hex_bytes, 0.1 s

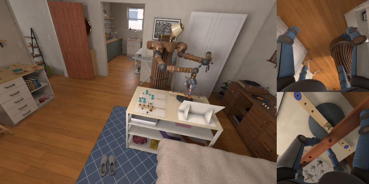R 759 792 1400, 0 100 0, 95 0 -32, 33, tips 0 -26 178, 140 0 162, 0 27 178, -141 0 162. L 1247 711 2052, 0 100 0, 6 0 -100, 195, tips 0 110 179, 110 0 179, 0 -110 179, -110 0 179. Base. Camera 1790, 3 53 85, 100 -6 0

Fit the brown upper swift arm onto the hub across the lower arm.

8047FE834800800800E80800800800800800800800800800800800800800800800800800800000800800800800800800800800800800800800800800800
